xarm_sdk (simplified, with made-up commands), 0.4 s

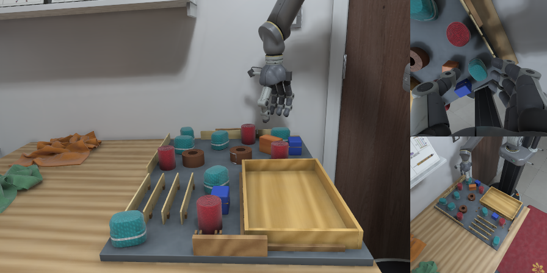R 525 -191 136, 0 -6 -100, -49 -87 6, 66, tips 0 -52 176, 30 35 178, 0 37 178, -30 36 178. Camera 504 932 423, 23 -92 -31, -97 -22 -6
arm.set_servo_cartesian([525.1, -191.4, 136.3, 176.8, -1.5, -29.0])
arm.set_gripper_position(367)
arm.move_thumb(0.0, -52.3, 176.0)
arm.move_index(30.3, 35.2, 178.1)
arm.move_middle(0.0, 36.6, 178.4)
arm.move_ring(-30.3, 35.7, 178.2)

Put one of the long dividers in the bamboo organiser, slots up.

arm.set_servo_cartesian([536.5, -193.1, 136.8, 174.9, -1.1, -9.8])
arm.set_gripper_position(174)
arm.move_thumb(0.0, -33.9, 176.1)
arm.move_index(30.3, 19.6, 178.1)
arm.move_middle(0.0, 20.0, 178.4)
arm.move_ring(-30.3, 20.1, 178.2)
